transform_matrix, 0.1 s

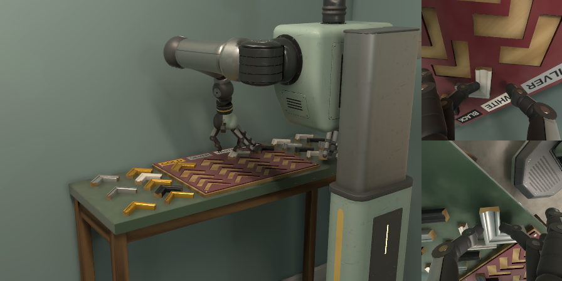R 355 -344 45, 11 13 -98, -70 72 2, 24, tips 0 -22 144, 23 89 140, 0 19 146, -23 88 141. L 576 -25 57, 10 -16 -98, 72 69 -4, 41, tips 0 32 145, 23 -97 134, 0 -27 147, -23 -97 134. Base. Camera -981 1088 636, 80 -53 -28, -56 -83 -1
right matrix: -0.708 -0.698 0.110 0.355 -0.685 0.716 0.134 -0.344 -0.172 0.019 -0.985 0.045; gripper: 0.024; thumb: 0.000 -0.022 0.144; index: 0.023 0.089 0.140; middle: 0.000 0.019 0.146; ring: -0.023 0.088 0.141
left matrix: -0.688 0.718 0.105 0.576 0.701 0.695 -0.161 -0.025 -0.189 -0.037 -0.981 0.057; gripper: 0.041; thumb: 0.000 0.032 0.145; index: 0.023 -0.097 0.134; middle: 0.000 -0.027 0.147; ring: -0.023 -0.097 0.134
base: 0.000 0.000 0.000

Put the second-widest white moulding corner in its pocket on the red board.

right matrix: -0.708 -0.698 0.106 0.370 -0.685 0.716 0.138 -0.319 -0.172 0.025 -0.985 0.060; gripper: 0.009; thumb: 0.000 -0.003 0.137; index: 0.023 0.083 0.143; middle: 0.000 -0.010 0.132; ring: -0.023 0.090 0.139
left matrix: -0.696 0.711 0.100 0.576 0.696 0.702 -0.152 0.013 -0.179 -0.036 -0.983 0.059; gripper: 0.038; thumb: 0.000 0.030 0.145; index: 0.023 -0.100 0.131; ring: -0.023 -0.100 0.131
